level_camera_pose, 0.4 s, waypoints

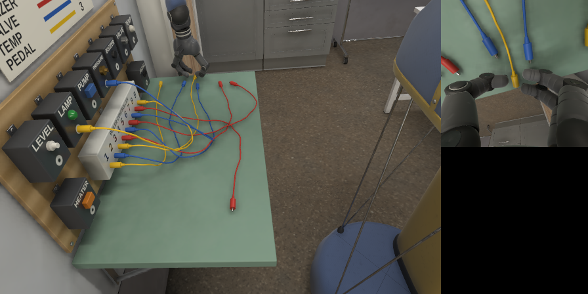R -169 587 1100, 5 99 10, -91 0 42, 23, tips 0 -22 158, 15 23 160, -15 23 159. Base. Camera 1410, -6 67 74, 100 9 0
R458647525505599510409500542023t500500500i500500500m500500500 B500500500

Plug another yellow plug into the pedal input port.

R458652525505599510411500545016t500503498i500496499m500496499
